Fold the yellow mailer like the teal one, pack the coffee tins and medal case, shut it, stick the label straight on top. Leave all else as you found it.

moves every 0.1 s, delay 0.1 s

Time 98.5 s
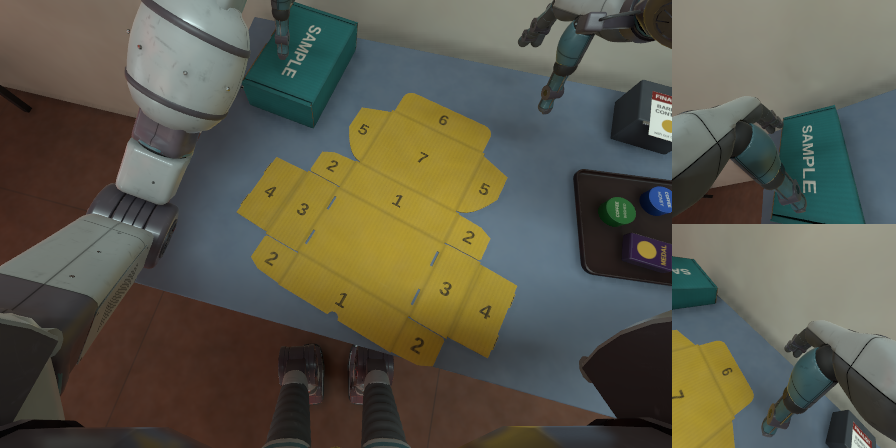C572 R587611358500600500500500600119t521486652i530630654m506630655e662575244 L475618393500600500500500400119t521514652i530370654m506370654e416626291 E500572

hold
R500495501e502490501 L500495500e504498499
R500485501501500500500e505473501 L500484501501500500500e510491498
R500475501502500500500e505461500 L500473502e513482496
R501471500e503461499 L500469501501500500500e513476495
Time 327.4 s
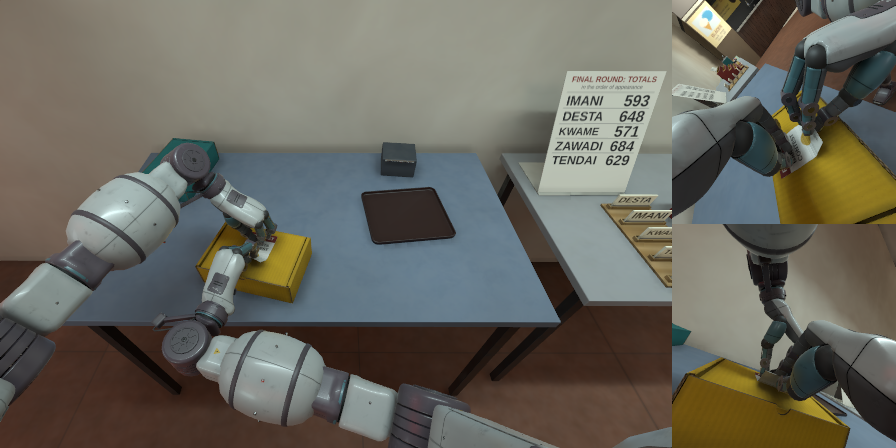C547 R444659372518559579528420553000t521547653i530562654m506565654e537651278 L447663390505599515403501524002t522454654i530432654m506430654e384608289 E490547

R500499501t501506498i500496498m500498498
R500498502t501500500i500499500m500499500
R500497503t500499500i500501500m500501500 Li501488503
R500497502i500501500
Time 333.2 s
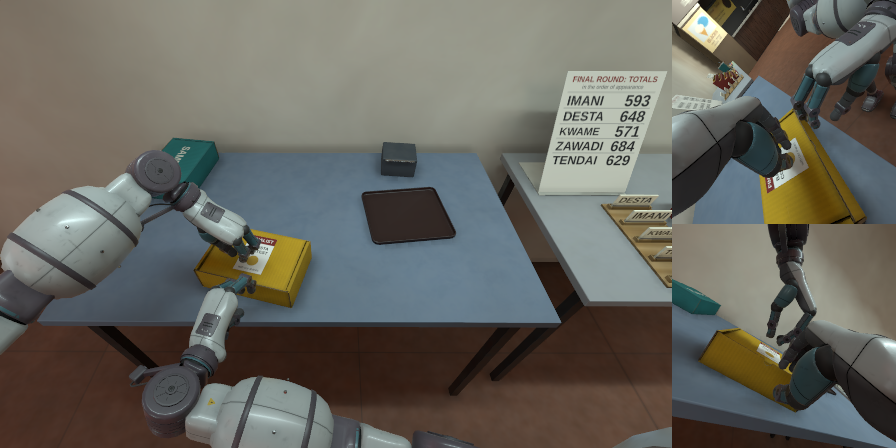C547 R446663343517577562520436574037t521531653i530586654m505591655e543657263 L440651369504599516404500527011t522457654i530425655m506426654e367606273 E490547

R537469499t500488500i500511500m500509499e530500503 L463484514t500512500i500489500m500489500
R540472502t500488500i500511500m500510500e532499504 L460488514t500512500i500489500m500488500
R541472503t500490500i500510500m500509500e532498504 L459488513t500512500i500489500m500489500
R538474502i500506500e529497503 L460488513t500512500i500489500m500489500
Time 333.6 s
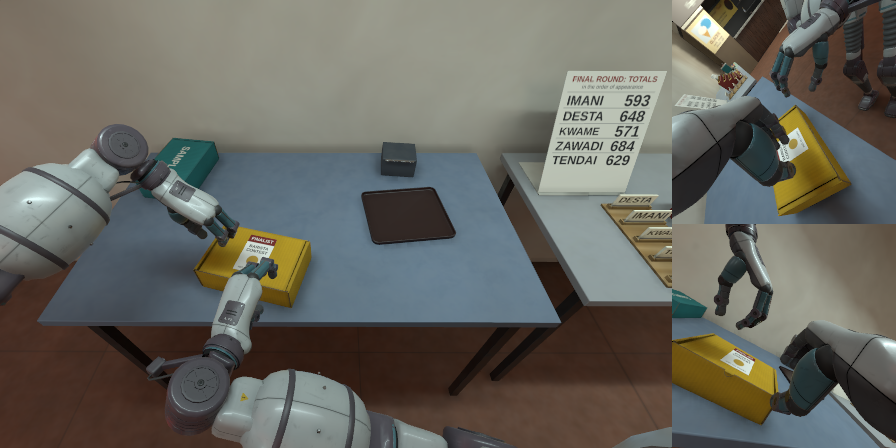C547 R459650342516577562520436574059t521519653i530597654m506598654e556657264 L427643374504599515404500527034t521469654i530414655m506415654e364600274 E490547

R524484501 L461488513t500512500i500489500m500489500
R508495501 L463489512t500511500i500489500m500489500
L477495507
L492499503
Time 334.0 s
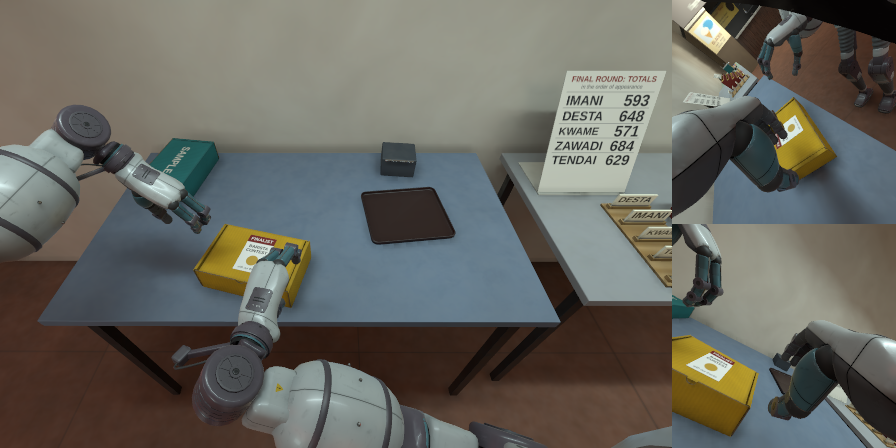C547 R472641343516577562520436574074t521511653i530605654m506605654e564656265 L407637380505599515404500527066t521485654i530399655m506399654e361594276 E490547

hold
hold
hold
hold
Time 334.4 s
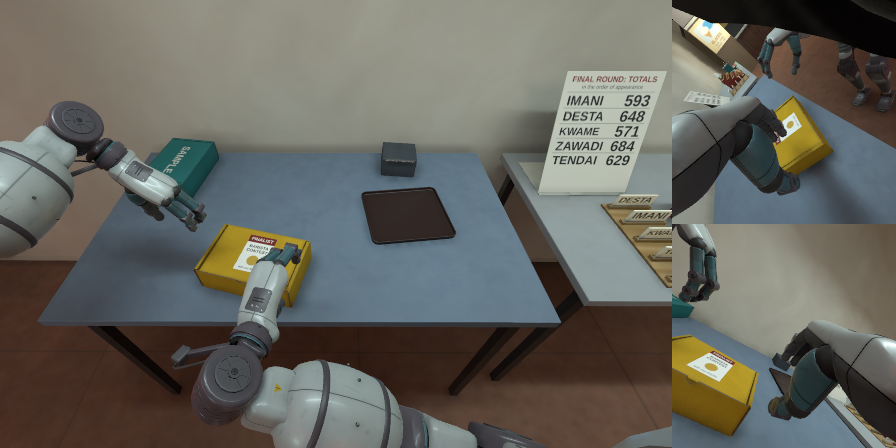C547 R472641343517577562520436574074t521511653i530605654m506605654e564656265 L406636381504599515404500527073t521489654i530395655m506395654e361594277 E490547

R499500499
hold
R500500499
hold
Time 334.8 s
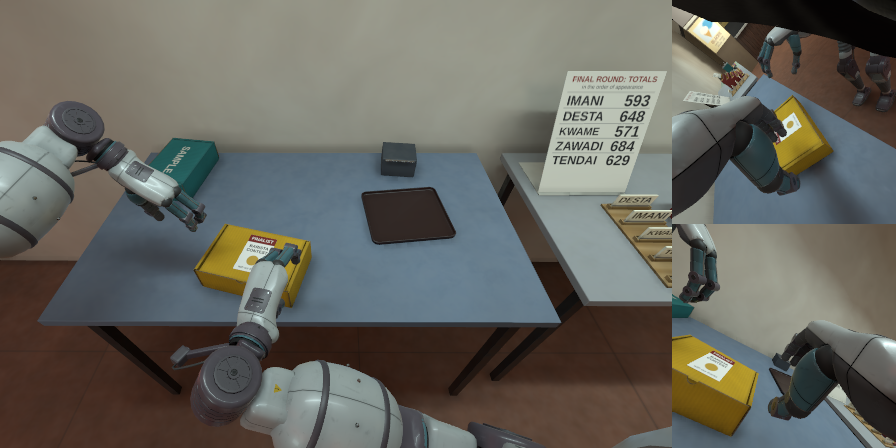C547 R472641342517577562520436574074t521511653i530605654m506605654e564656265 L406636381504599515404500527073t521489654i530395655m506395654e362594276 E490547

hold
hold
hold
hold
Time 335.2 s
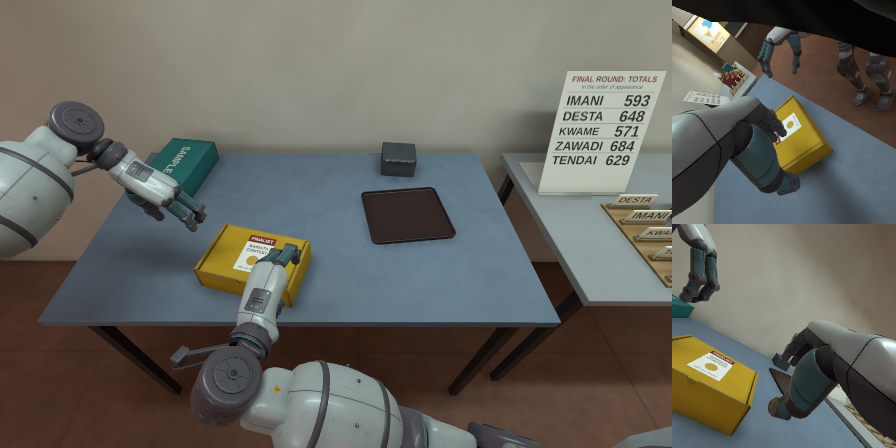C547 R472641342517577562520436574074t521511653i530605654m506605654e564656265 L406636381504599515404500527073t521489654i530395655m506395654e362594277 E490547

hold
hold
hold
hold
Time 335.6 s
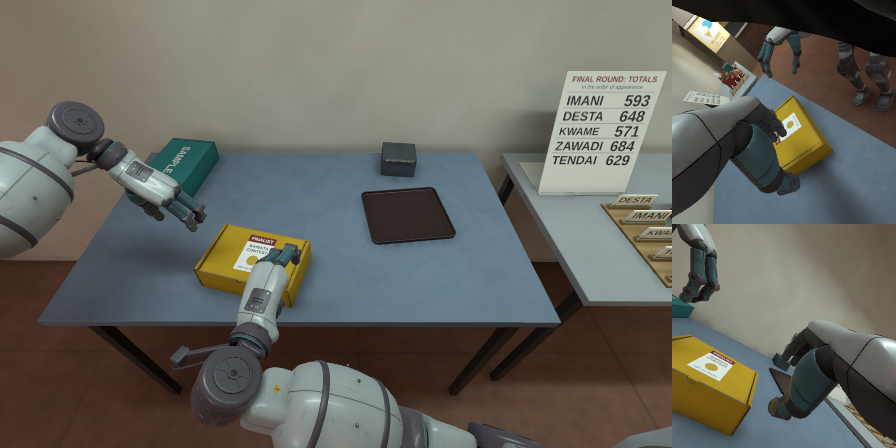C547 R472641342517577562520436574074t521511653i530605654m506605654e564656265 L406636381504599515404500527073t521489654i530395655m506395654e362594276 E490547

done
